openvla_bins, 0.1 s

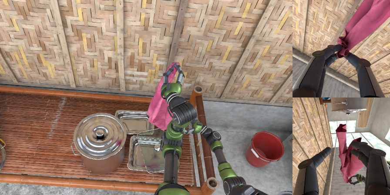R 218 169 1669, -97 -16 -17, -4 83 -56, 50, tips 0 -34 146, 12 33 146, -12 33 147. L 127 -130 1145, 19 -87 45, -91 2 42, 0, tips 0 6 146, 12 -7 148, -12 -6 147. Camera 1783, 7 -59 -80

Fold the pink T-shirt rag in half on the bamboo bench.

128 128 128 128 128 128 101 128 128 128 128 128 128 128 128 128 128 128 128 128 129 128 0 128 128 128 128 128 128 128 128 128
